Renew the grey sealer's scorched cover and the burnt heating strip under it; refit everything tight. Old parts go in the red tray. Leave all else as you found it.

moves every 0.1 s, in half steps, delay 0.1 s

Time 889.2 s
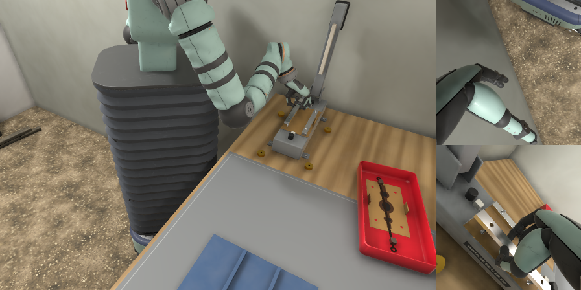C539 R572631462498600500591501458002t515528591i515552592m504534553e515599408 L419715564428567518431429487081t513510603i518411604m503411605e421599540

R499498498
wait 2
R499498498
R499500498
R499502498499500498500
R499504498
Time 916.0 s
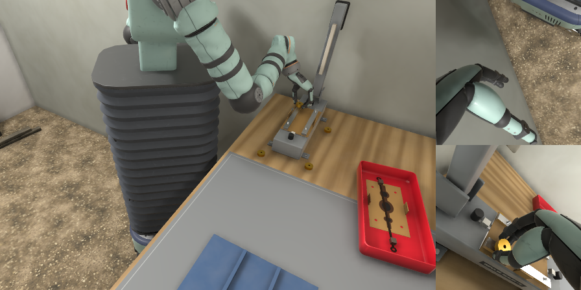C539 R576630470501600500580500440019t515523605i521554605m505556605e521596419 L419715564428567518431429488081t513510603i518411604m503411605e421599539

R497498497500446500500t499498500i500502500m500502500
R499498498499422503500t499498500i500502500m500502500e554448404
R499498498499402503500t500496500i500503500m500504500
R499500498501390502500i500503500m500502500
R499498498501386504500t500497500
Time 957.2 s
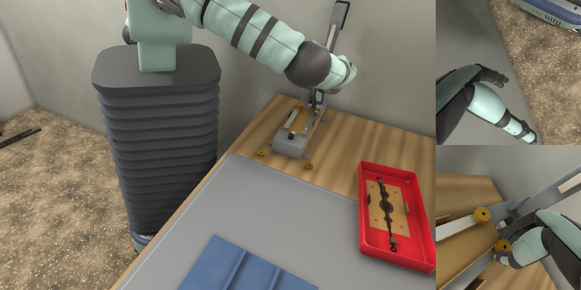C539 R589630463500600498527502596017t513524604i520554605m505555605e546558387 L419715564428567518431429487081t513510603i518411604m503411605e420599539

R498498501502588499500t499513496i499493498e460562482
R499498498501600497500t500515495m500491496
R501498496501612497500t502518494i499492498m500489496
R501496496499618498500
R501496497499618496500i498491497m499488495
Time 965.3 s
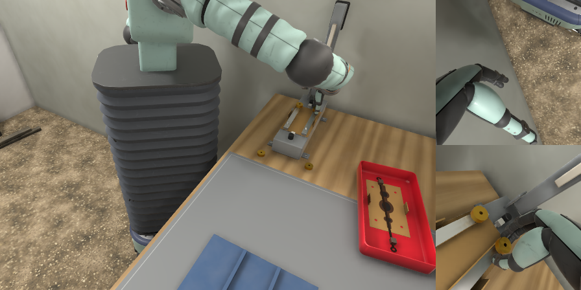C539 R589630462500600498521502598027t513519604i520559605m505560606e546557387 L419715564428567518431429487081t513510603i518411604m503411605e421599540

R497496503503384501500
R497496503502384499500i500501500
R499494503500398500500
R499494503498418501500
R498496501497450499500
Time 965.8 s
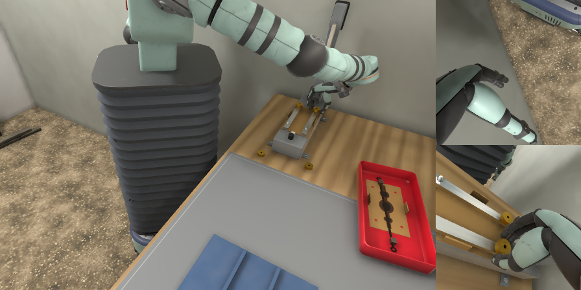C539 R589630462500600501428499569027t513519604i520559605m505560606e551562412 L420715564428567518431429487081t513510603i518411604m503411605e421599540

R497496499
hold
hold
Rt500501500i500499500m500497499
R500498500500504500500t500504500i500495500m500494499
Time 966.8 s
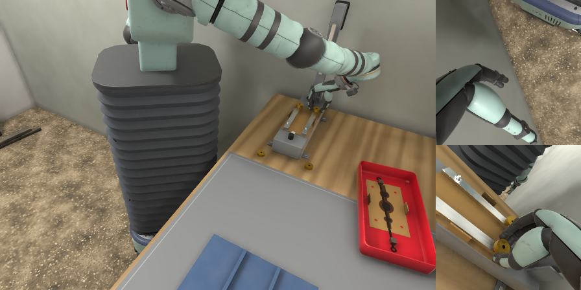C539 R589630463500600500419500559020t513522604i520555605m505554605e552561417 L419715564428567518431429487081t513510603i518411604m503411605e421599540

R497496499500562500500t505533484m499484492
R497496499500586500500t505532485i498483493
R497496499499604498500m500484493
R497496499499612498500
R499498498501612497500t504530487i497485495m500486494e488462432
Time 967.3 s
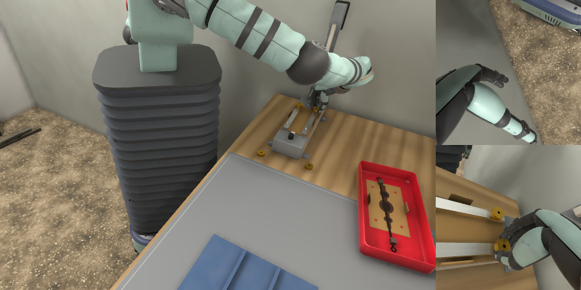C539 R589630463500600498474502597016t513525604i520553605m504553604e548561395 L419715564428567518431429487081t513510603i518411604m503411605e420599539

R497498499502600499500t503525490i497488496m501488495
R496498499502586499500t502521492i498490497m501490496e484500472
R496500501502584499500t501516495i498492498m501492497e461562479
R498498501499596498500t502512496i499493498m500493497
R497498499499610498500t503510498i499495499m500494498
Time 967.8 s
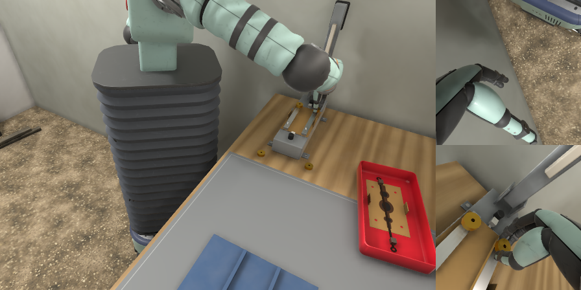C539 R589630463499600499560501580016t512525604i520554605m505554605e543560383 L420715564428567518431429487081t513510603i518411604m503411605e421599540

R500498500499616496500t503510497i499494498m500492497
R500498500499616496500t503513496i498492497m500490496
R500498500499616498500t503516495i498491497m500490496
R499498498497610499500t503519494i498490497m499489496
R497498499496592499500t503525490i498487496m499487494
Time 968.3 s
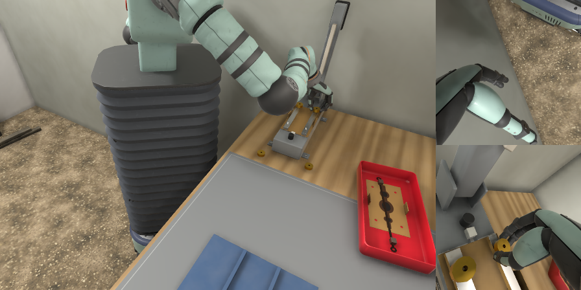C539 R589630463499600501599501487017t513524604i520554605m505554605e535581397 L419715564428567518431429487081t513510603i518411604m503411605e420599539

R497498499496568499500
R497498499497536499500i498488496m500488495
Rt502522491m500489495
Rt502521492i498489496
R497498499498500501500t501518494i498491497m500491496
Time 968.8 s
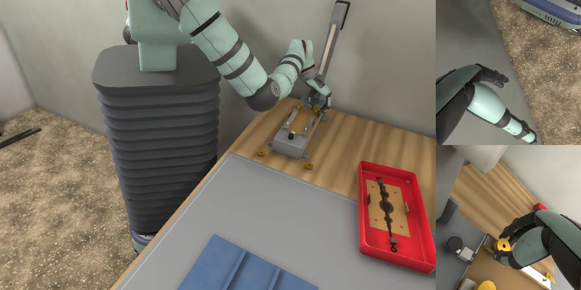C539 R589630463500600501580500440016t513525604i521554605m504553605e530589413 L419715564428567518431429488081t513510603i518411604m503411605e420599539

Rt501516495
Rt501515496i498492498m501492497
R499498498500498500500t500510497i499494498m500495498
R497498499500490500500t500503500i500499500m500499500
R497498499500478500500t500500499i500501500m499501500
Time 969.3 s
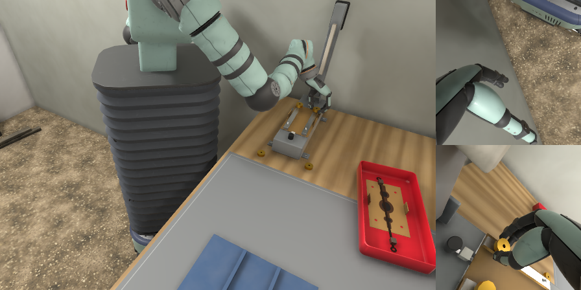C539 R589630463500600500580500440017t513524604i520554605m505553605e530589413 L419715564428567518431429487081t513510603i518411604m503411605e420599539

R499498498500456500500t500499500i500501500m500501500e518474448
R500496500500432500500t500498500i500502500m500502500
R500496500501408502500t500498500i500502500m500502500
R499498498501390502500t499497500i500503500m500503500e527432403
R499496498503384501500i500502500
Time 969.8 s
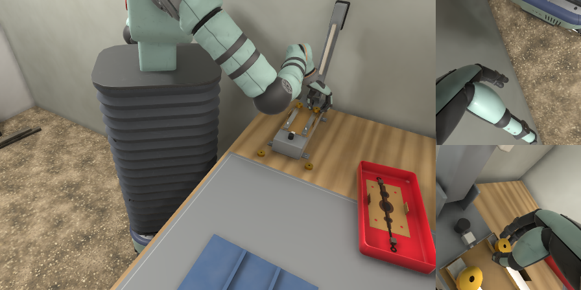C539 R589630463500600499600500498023t514522604i521558605m504557605e537577393 L419715564428567518431429487081t513510603i518411604m503411605e421599539

R499496498503386501500
R499496498503392501500
R499496498503398501500m501501500e542410486
R502494499503406501500
R508492497500416500500e525462519
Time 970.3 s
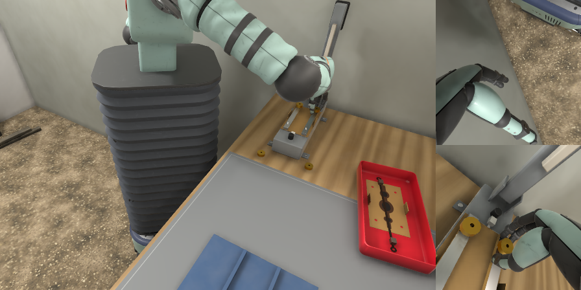C539 R588630463500600499561501579027t513520604i521559605m504559605e543561384 L419715564428567518431429487081t513510603i518411604m503411605e420599539

R506492498500416500500i499500500e509512527
R501494502503402501500
R497496503503390501500
R497496503503384501500
R499496503501386502500
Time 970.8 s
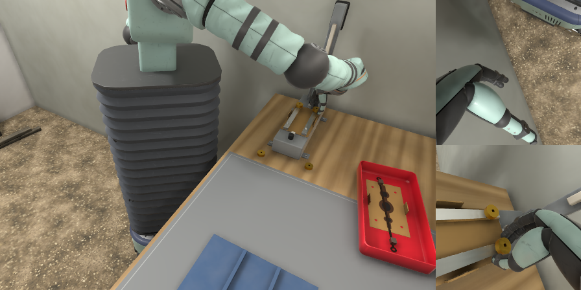C539 R589630462500600499477501597027t513519604i520559605m505560605e548561394 L419715564428567518431429487081t513510603i518411604m503411605e420599539

R499494503500402500500
R498494501497424499500
R498496501497458499500
R497496499497486499500
hold
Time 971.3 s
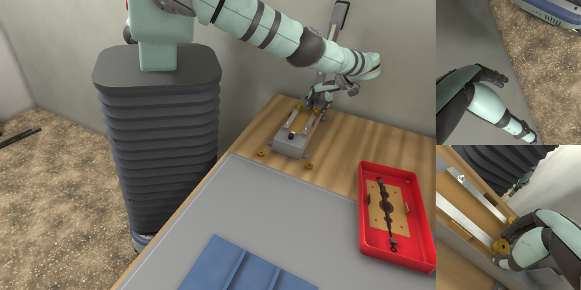C539 R589630463500600501415499553027t513519604i520559605m505560605e552561420 L419715564428567518431429488081t513510603i518411604m503411605e420599539

hold
R500498500500502500500t500502500i500497500m500497500
R498496501500504500500t500504500i500495500m500495500
R498496501500506500500t500504500i500495500m500495500
R499498498500510500500t500504500m500496500
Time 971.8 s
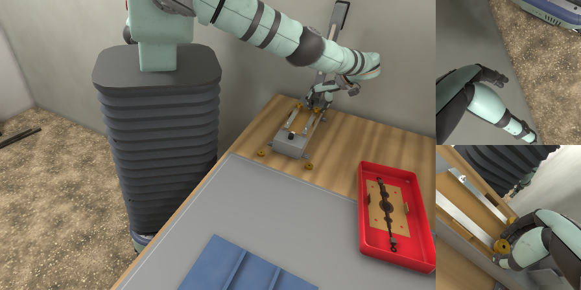C539 R589630463500600500415500553023t513521604i520557605m505557605e552561420 L419715564428567518431429487081t513510603i518411604m503411605e420599539

R499498498500518500500t501513497i499494498m500494498
R497496499500526500500t503530487i498485494m499487493
R497496499500544500500t505539478i497479491m499481490e496498438
R497496499500564500500t505535482i498482493m499484492
R497496499500586500500t505534483i497481493
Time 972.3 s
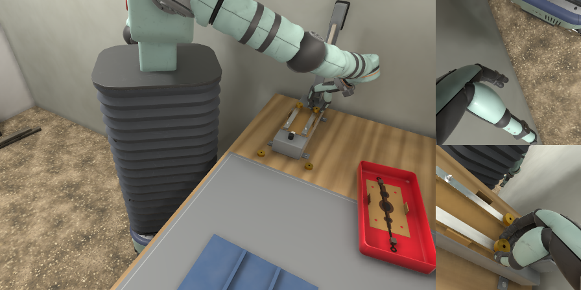C539 R590630463500600500430500571016t513525604i520554605m505553604e552561411 L420715564428567518431429487081t513510603i518411604m503411605e420599539

R497496499499604498500t504530486i497483494m500485494
R497496499499610498500t503525490i497487496m501489496e478480408
R499498498501610497500t502518494i498490497m501492497
R497498499502598499500t502513496i498492497m500494497
R496498501502584499500t502509498i498494498m500495498e487498473
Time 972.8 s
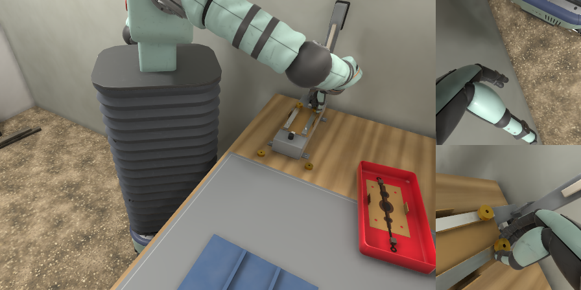C539 R589630462500600498516502599016t512525604i521554605m505554605e547557388 L419715564428567518431429487081t513510603i518411604m503411605e420599539

R496500501502580499500t502506499i499495499m500496499e464556480
R497498499500594500500t503507498i499495499
R499498498499608498500t505513496i499493498m500493497
R500498500499616496500m500492497
R500498500497616497500t504514496i498491497m500491497
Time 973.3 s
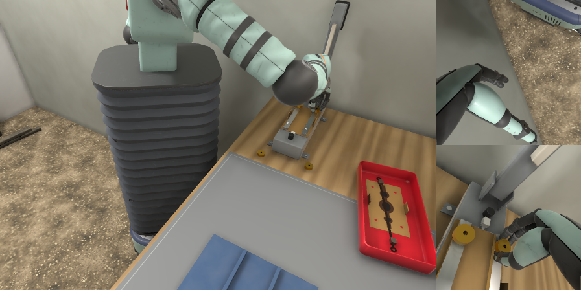C539 R589630463498600500586501551017t512524604i520554606m505555605e540568385 L419715564428567518431429487081t513510603i518411604m503411605e421599539

R500498500497616499500t503519494i498488496m500490496
R499498498497610499500t503521493m500489496
R497498499496594499500m500490496
R497498499496572499500t503520493m500491496
R497498499496538499500t503518494i498490497m500492497
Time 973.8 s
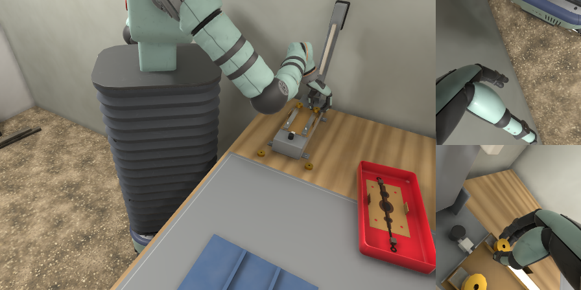C539 R589630463499600501589501454016t513524604i520554605m505553605e532587407 L419715564428567518431429487081t513510603i518411604m503411605e420599539

Rt502515495i498491497m500493497
Rt502513496i498492498m500494498
Rt502512497i498493498
Rt501508498i499495499m500496499
R497498499500492500500t500503499i500498499m500499499
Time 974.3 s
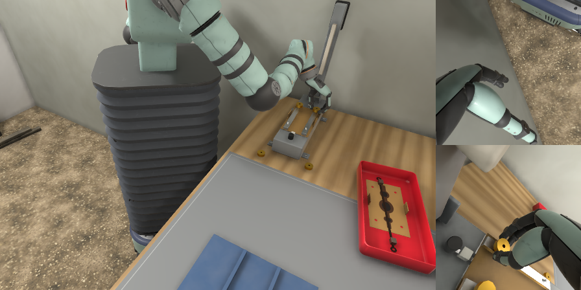C539 R589630463500600500580500440017t514524604i520554606m505554605e531589413 L419715564428567518431429487081t513510603i518411604m503411605e421599539

R497498499500480500500t499500500i501500500m500501500
R499498498500458500500t500499500i500501500m500501500e519476449
R500496500500434500500t500498500i500501500m500502500
R500498500501410502500t500497500i499502500m500502500
R499498498501392502500t500496500i500504500m500503500
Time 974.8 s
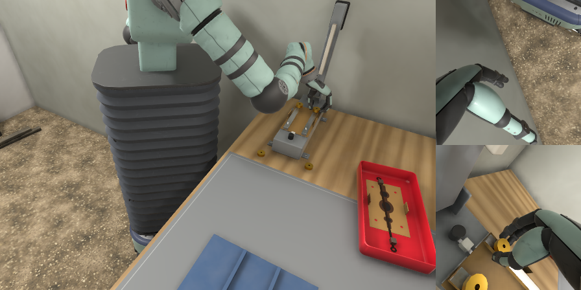C539 R589630463500600499594499467021t514522605i521556606m505556605e534584403 L419715564428567518431429487081t513510603i518411604m503411605e420599540

R499496496501384502500e523424412
R499496498503384501500t499499500
R499496498503392501500t499500500
R500496500503398501500i499500500e541412484
R502494499503406501500
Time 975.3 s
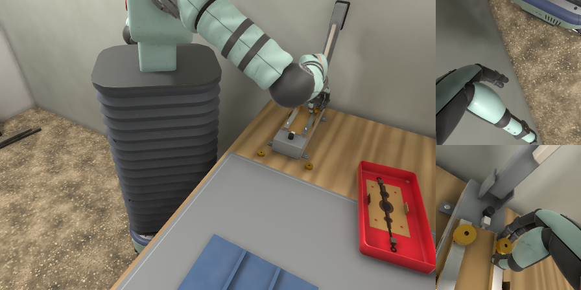C539 R589630463500600499576501565028t513519605i521560606m505559605e540566384 L419715564428567518431429487081t513510603i518411604m503411605e420599539

R505492496501416502500
R506494498500420500500e508506525
R501496502503408501500
R498496501503392501500
R497496503503384501500
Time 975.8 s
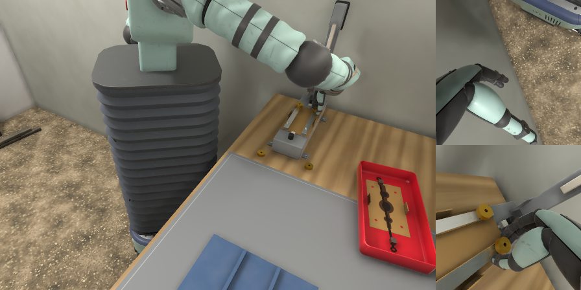C539 R590630462500600498502502600028t513519605i520560606m505559605e547559389 L419715564428567518431429487081t513510603i518411604m503411605e421599540

R497496503500384500500
R499494503500400500500
R499494503498420501500
R498494501497450499500
hold
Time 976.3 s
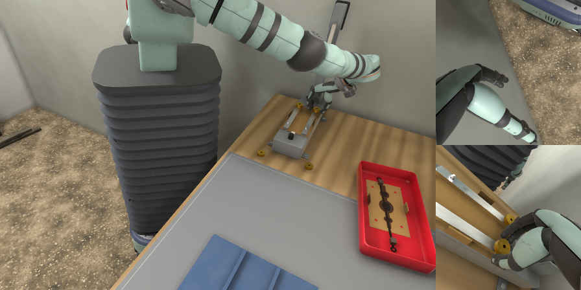C539 R589630463499600501419499559028t513519605i520560606m505559605e552561417 L420715564428567518431429487081t513510603i518411604m503411605e421599540

hold
hold
Rt500502500i500497500m500498500
R498498501500504500500t500505500i500494500m500494500
R498498501500508500500
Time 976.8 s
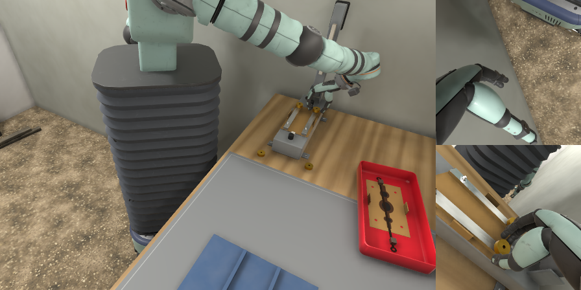C539 R589630463500600500415500552027t513519605i520559606m505559605e552561421 L419715564428567518431429487081t513510603i518411604m503411605e421599540

R497496499500510500500t500501500i500498500m500499500
R499496498500516500500t501512497i499494498m500496498
R499498498500526500500t502525491i499488496m500490495
R497498499500544500500t504532486i498484494m499485493e497500440
R497496499500564500500t504529487m499487494
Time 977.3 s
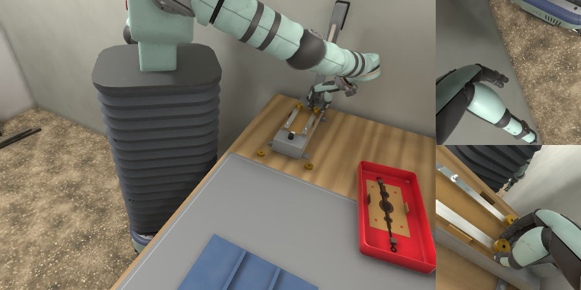C539 R589630463500600500423500563017t513524604i520554605m505554605e552561415 L419715564428567518431429487081t513510603i518411604m503411605e421599540

R497496499500586500500t504529487i497484494m499486494
R497496499499604498500t503527489i498485495m500488495
R497496499499612498500t503523491i498487496m500489496e477478406
R499498498501610497500t503519494i498489497m500491497
R499498498502598499500t503514496i498492498m500493498
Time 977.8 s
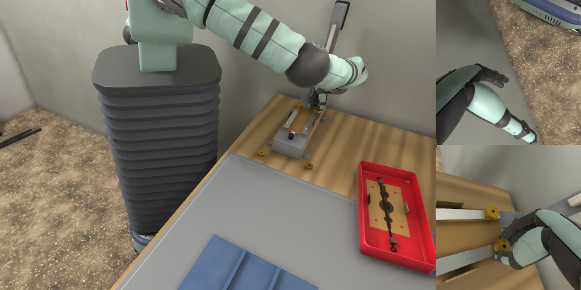C539 R589630463500600498496502600016t512525604i521553605m505554605e547559391 L419715564428567518431429487081t513510603i518411604m503411605e420599539

R496498499502584499500t502510497i498494498m500495498e487498473
R494498502502580499500t502508498i498495498m500496498e463556478
R498498501502592499500t502506499i499496499m500497499
R499498498499604498500t504507499i499496499m500495499
R499498498499612496500t504513497i499493498m500493498
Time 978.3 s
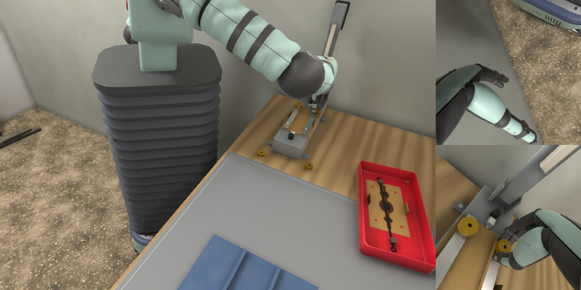C539 R589630463498600500573501569018t511524604i520554605m505555605e542563384 L420715564428567518431429487081t513510603i518411604m503411605e421599540

R500498500497616497500t504517495i498490497m500490496
R500498500497616499500t503514496m500491497
R500498500497612499500t502512496i498491497m500494497
R499498498497594497500t502510497i499493498m500495498
R497498499495574497500t502510497i499494498
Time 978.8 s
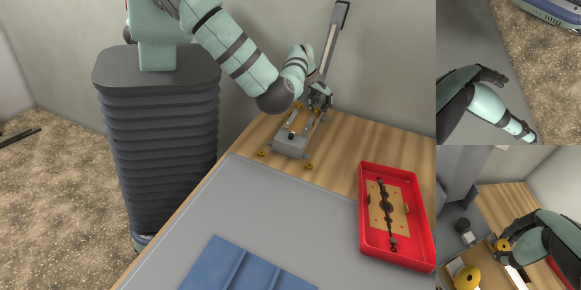C539 R589630463499600501596501471017t513524605i520554605m505554605e534583401 L419715564428567518431429487081t513510603i518411604m503411605e421599540

R497498499496542499500t502512496i499493498m500495498
R497498499498514501500t502515496i499492498m500494498
Rt502517495i498490497m500492497
Rt502520493i498488496m500490496
Rt502515495i498491497m500493497
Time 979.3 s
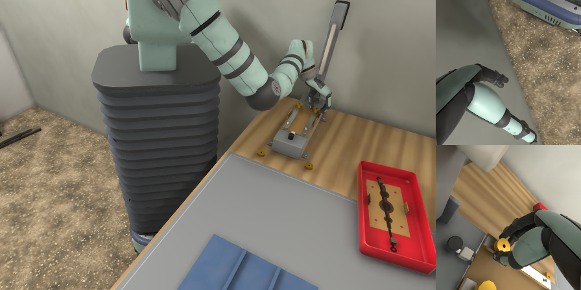C539 R589630463500600500580500440017t514524604i520554606m505554605e531589413 L419715564428567518431429487081t513510603i518411604m503411605e421599540

R497498499498492501500t500505499i500497499m500498499
R497496499500482500500t500499500i500501500m500501500e511488475
R499496498500460500500t500498500i500501500m500502500
R499498498500438500500t500498500i500501500m500502500
R499498498500412500500t500498500i500502500m500502500
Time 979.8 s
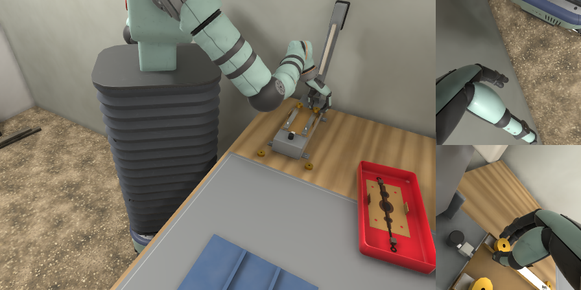C539 R589630463500600500588500453020t514523604i520556606m505556605e533586408 L419715564428567518431429487081t513510603i518411604m503411605e421599540

R499496498501392502500t499497500i500503500m500503500
R499496498501384502500i500503500e525424411
R499496498503384501500
R499496498503390501500
R500496500503398501500e539412483
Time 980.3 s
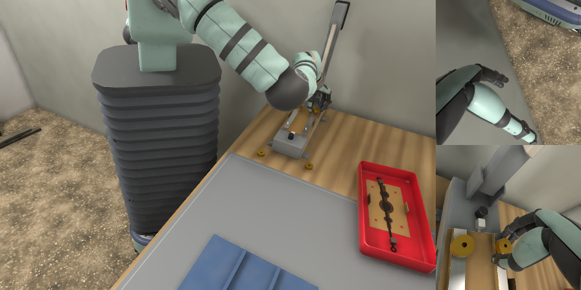C539 R589630463500600499588501547027t513520604i520560606m505559605e539570386 L419715564428567518431429487081t513510603i518411604m503411605e420599539

R502496499503408501500
R505494496501416502500
R506494498500420500500e511502522
R503494501503410501500
R498496501503394501500
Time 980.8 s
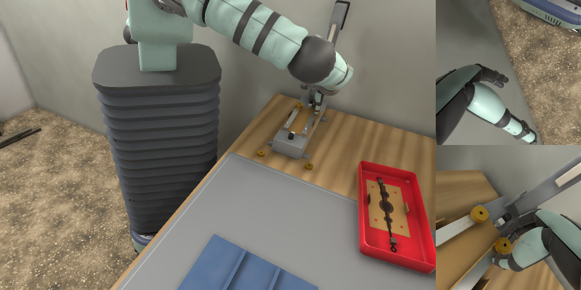C539 R589630462500600498522502597027t513519604i520560606m505559605e547556387 L419715564428567518431429487081t513510603i518411604m503411605e421599540

R497494503503384501500
R497496503500384500500
R499496503500396500500
R499494503498416501500
R498494501497448499500
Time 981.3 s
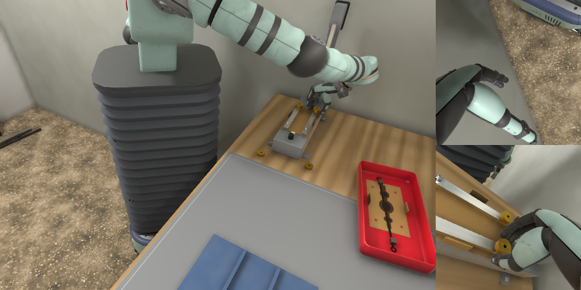C539 R589630462500600501429499570028t513519604i520560606m505559605e551562411 L419715564428567518431429487081t513510603i518411604m503411605e420599539

R497496499497478499500
hold
hold
R500498500500502500500t500501500i500497500m500499500
R498498501500506500500t500505500i500493500m500495500
